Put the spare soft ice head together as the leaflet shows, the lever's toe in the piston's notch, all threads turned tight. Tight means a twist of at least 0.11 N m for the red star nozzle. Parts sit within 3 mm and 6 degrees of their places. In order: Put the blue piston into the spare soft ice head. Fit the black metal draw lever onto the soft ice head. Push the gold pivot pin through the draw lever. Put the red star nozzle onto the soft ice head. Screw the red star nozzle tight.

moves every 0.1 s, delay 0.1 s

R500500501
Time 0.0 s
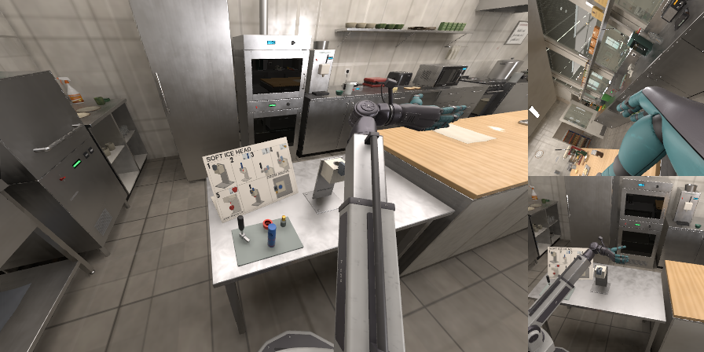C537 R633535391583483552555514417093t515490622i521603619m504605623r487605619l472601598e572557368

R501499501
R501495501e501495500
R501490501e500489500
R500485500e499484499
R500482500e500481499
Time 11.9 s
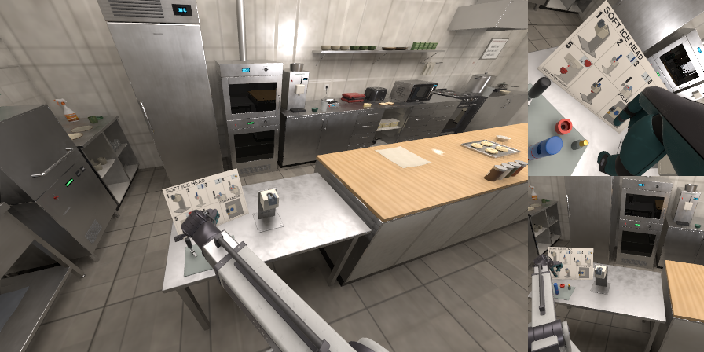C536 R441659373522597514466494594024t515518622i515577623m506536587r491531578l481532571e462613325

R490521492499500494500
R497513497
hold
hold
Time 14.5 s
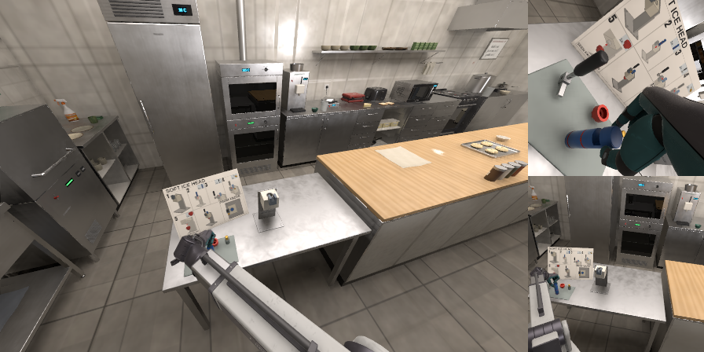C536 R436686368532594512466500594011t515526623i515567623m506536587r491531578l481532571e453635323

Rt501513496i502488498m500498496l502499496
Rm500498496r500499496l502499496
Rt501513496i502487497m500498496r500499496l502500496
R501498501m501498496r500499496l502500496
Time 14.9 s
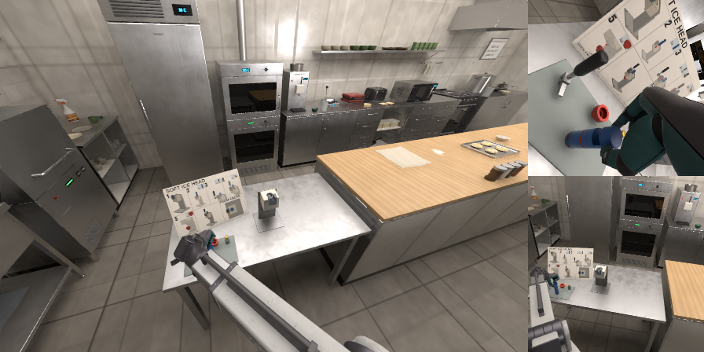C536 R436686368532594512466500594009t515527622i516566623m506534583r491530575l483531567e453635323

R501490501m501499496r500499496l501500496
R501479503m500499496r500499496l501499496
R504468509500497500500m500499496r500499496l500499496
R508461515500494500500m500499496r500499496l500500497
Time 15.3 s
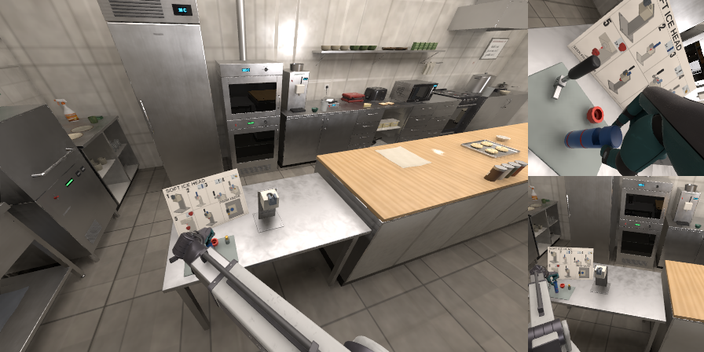C536 R436680369532594512465500594008t516527622i516566623m507533578r491529570l484530561e453631323

R514458523500489500500m500499496r500499496
R518460528500485500500m500499496r500500496l500501498
R520464531500483500500
R520469532500481500500m500500497r500500497
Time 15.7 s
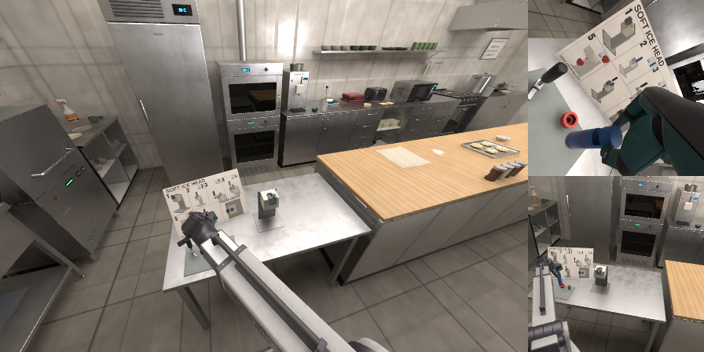C536 R441665377530594516452501588007t516527622i516566623m507532574r492528567l483531558e461618330

R520474531500481501500
R520477530500481501500
R521479528500481500500m500501498r500501498
R521481527501481500500
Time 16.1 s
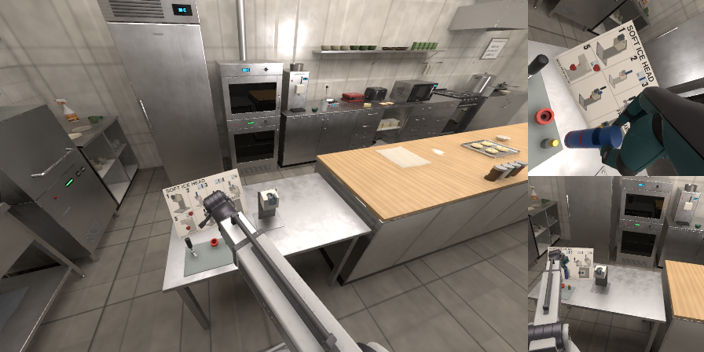C536 R449652391524594524428501569007t516527622i516566623m507532571r492528565l483531556e474608342

R522482526501481500500
R522482525500481500500
R522483524500481500500
R523484523500481501500
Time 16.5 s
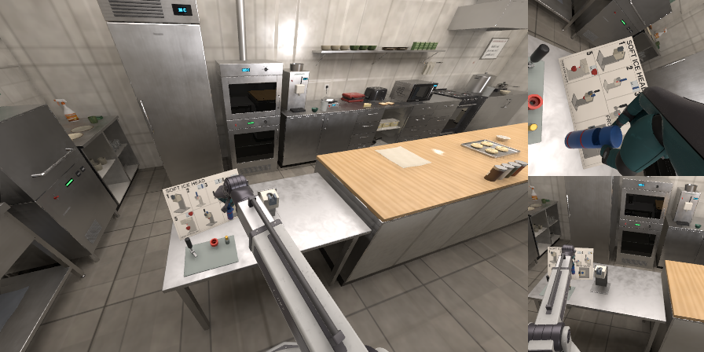C536 R457646401518594530413501549007t516527622i516566623m507532569r492529564l483531556e487602354

R524484522500481501500
R525484522500481500500
R526484521499481500500
R527484520499481500500
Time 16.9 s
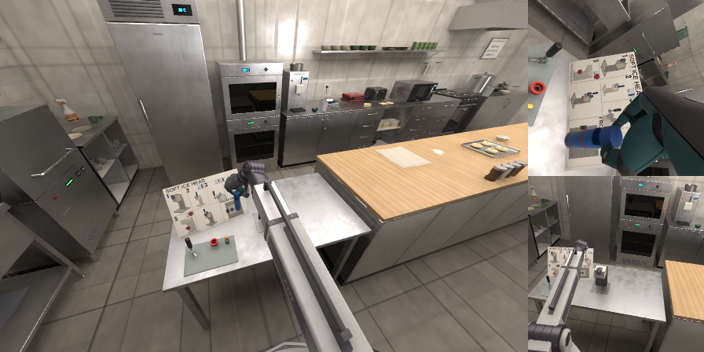C536 R467638411507594534402500520007t516527622i516566623m507532569r492529564l483531556e499596367

R528484519500481500500
R528484518500482500500
R529484516500482500500
R531483515500481500500
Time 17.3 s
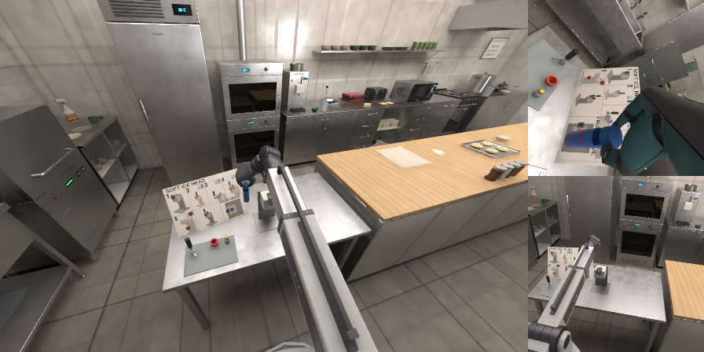C536 R478631418498594534400500492007t516527622i516566623m507532569r492529564l483531556e511590382

R533482514499481500500
R533482513499481499500
R534482510500481499500
R535482508500482500500
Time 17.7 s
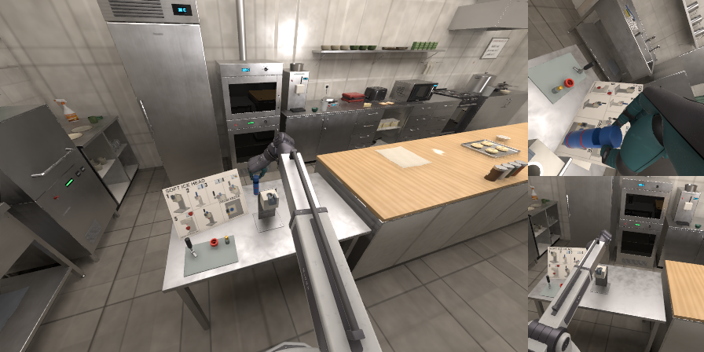C536 R491624424488594532407501465007t516527622i516566623m507532569r492529564l483531556e524583395

R533484506499483500500
R530488504499485499500
R523496502499489499500
R515503501499493499500
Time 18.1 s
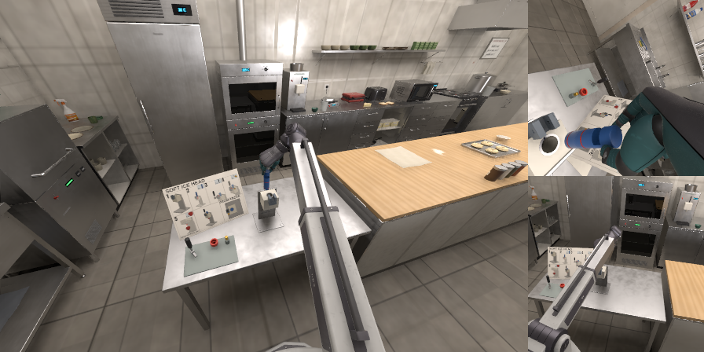C536 R502618426482594529416501445007t516527622i516566623m507532569r492529564l483531556e535577405

R508504501
hold
R501499500500500500500
hold
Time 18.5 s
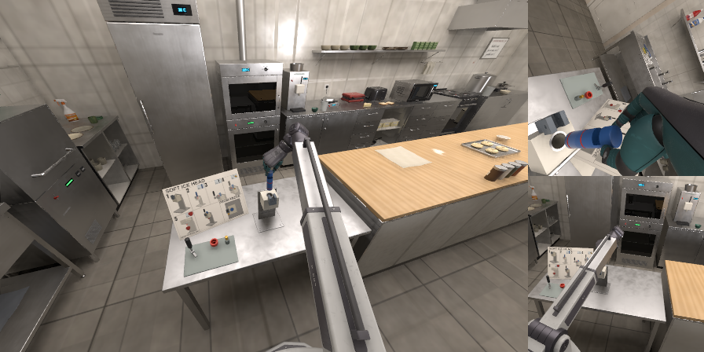C536 R506619426480594527420501440007t516527622i516566623m507532569r492529564l483531556e538578408

R501501500
R502507500
R504514500
R504520500
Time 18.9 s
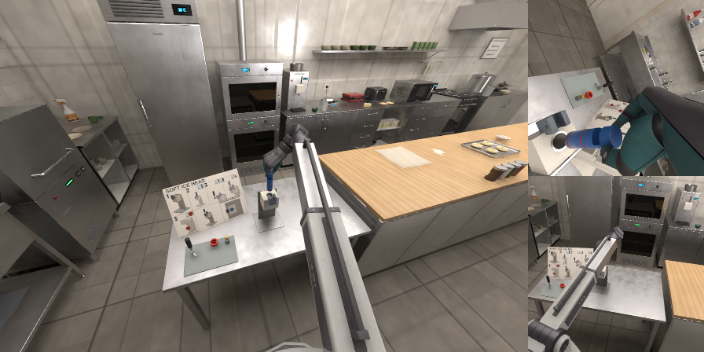C536 R507621426480594527420501440007t516527622i516566623m507532569r492529564l483531556e538579407

R502523500
R501518500
R501510500
R501506500
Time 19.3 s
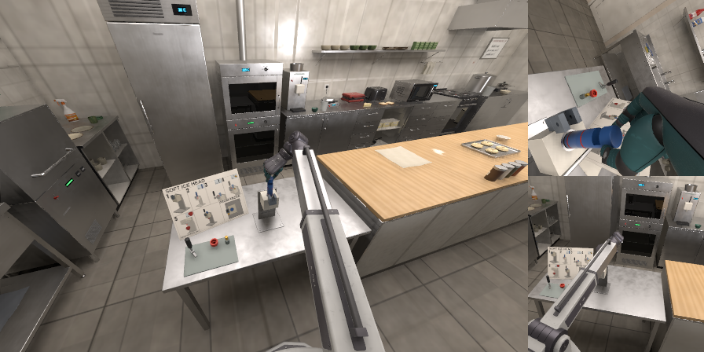C536 R507629425480594527420501440007t516527622i516566623m507532569r492529564l483531556e538586407

R501506501
hold
hold
hold
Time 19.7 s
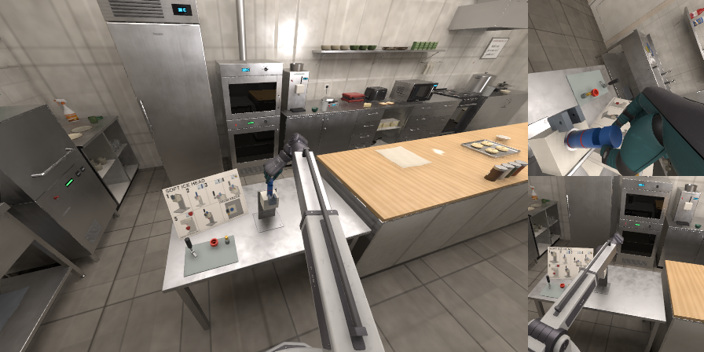C536 R507631426480594527420501440007t516527622i516566623m507532569r492529564l483531556e538588407

hold
hold
R501499499
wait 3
R501508500
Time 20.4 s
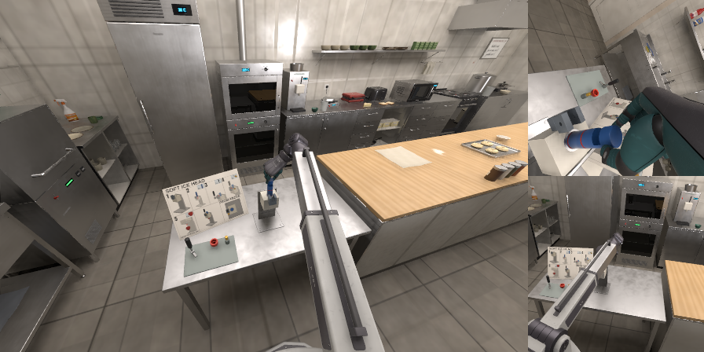C536 R507631425480594527420501440007t516527622i516566623m507532569r492529564l483531556e538588407

R501517500
R501521500
R501521501500500499500
R501520501
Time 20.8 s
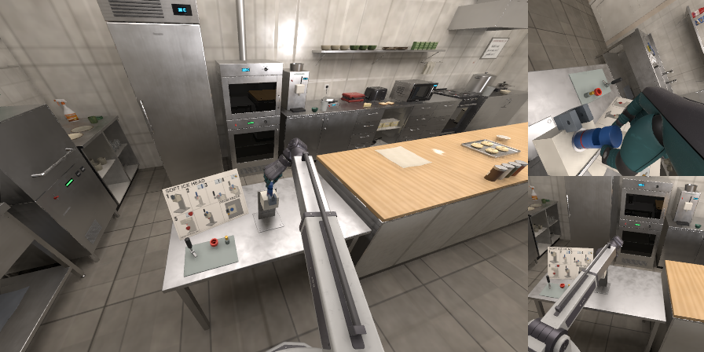C536 R507638425480594527420501440007t516527622i516566623m507532569r492529564l483531556e538593407

R501520500
R501516500
R501511500
hold
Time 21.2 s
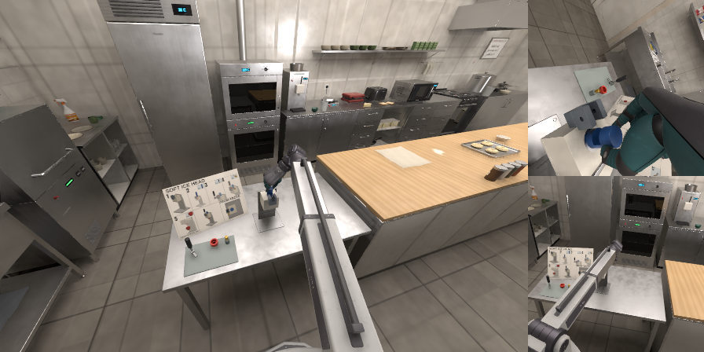C536 R507645425481594527420501440007t516527622i515566623m507532569r492529564l483531556e538600407

R501502500
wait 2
R502500501t501509497i501490498
R501499501t500503499i500497499r500500499
Rt500499500i501500500r500500501
R501499500i500501500r499500500
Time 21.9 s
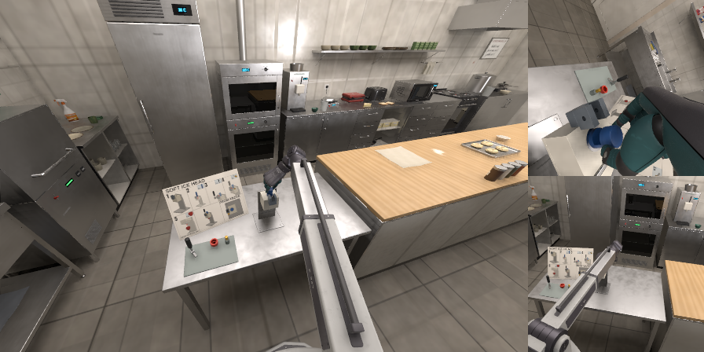C536 R507646426481594527420502440008t515527622i515567623m507532569r492529564l483531556e538601407

Rt500499500r500500499
Rt500499500i500501500r500500499
Rt500497500i500503500
Rt500494500i500507500m500500504r500500503l500499504
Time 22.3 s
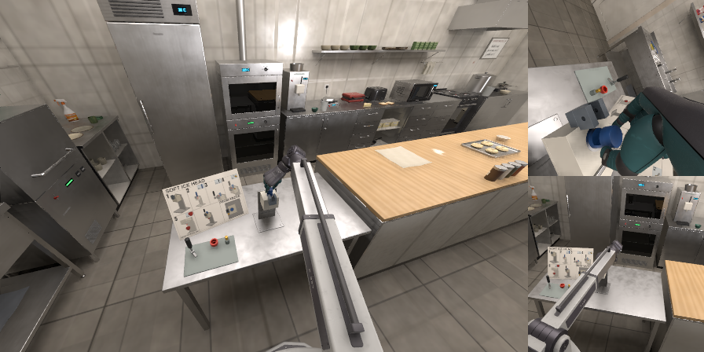C536 R507646425481594527420502440010t515525622i515569623m507532569r492529565l483531556e538601406

Rm500501507r500501506l499500505
Rm499502512l500500509
R501499500m499502508l500500505
R501490501m500502506r499502507l500501508
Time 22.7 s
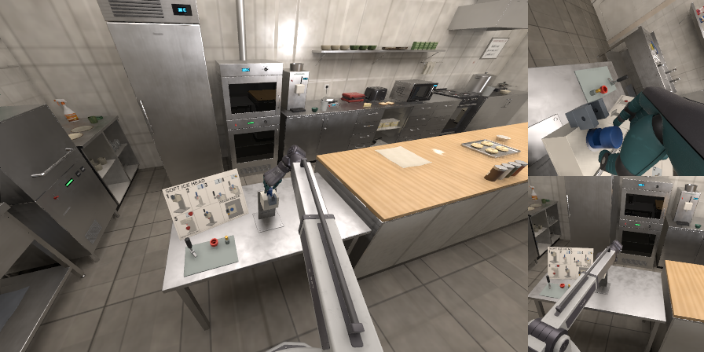C536 R507646425481594527420502440019t515520622i515575623m507533575r492529569l482531560e538601406

R499481501m500502504
R488478500500497500500r500501503l500502505
R474481498500493500500m500501503r500500502
R461493496500489500500r500500501l500501502
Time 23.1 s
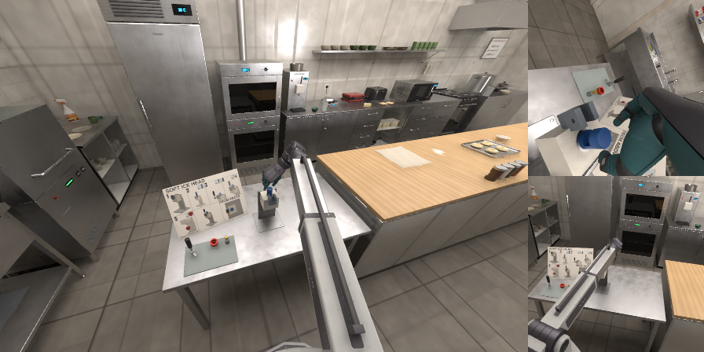C536 R505640425481594527421502439022t515519622i515576623m506535583r491531577l482532569e536595407

R454506495500487500500t500501500i500499500m500501503
R451514492500486500500
R452516490500486500500t500506499i500495500m500500499r500500498l501500499
R453516488500486500500t500501500i499500500m500500501r500500499l500500501
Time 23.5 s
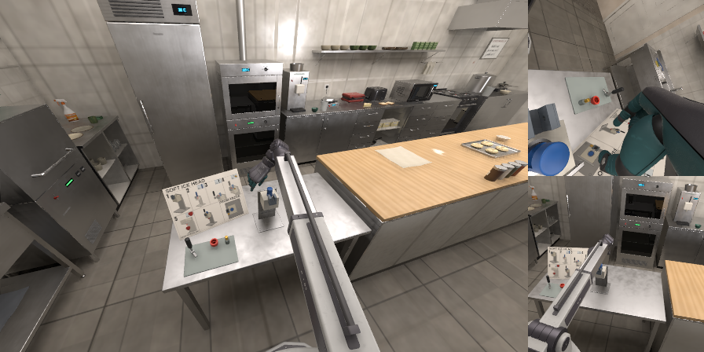C536 R486641423477594524433502426021t515520622i515575623m507536586r491531579l482532570e518596410

R453516486500487501500i500501500
R453516484500487501500t500504500i500497500m500499500r500500499l501500500
R454516482500487501500t500500501i500499500m499500500r500499500l501500501
R455516480500487501500t500502500i500499500r500500499
